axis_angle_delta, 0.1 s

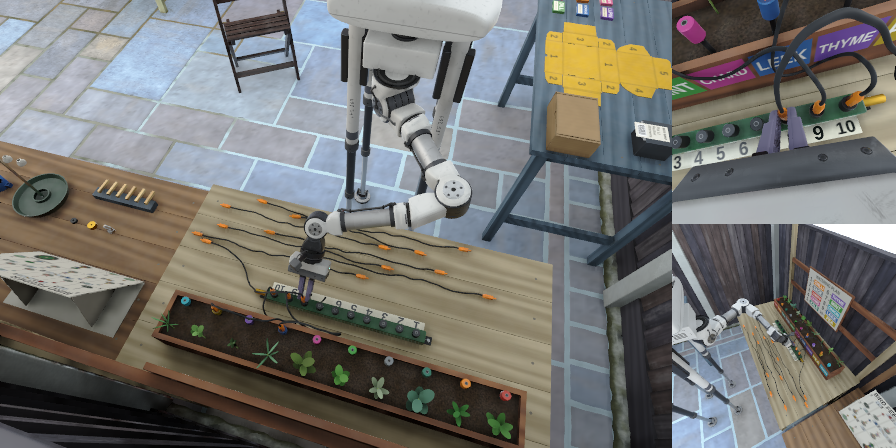R 808 -110 77, 65 -2 -76, -2 -100 1, 11. Base. Camera 1146 114 1151, -48 -16 -86, -29 96 -2

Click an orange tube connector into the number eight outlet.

position: -0.1 0.0 -0.9; rotation: -0.15 0.99 0.03 0.6; gripper: 0.0
base: 0.0 0.0 0.0
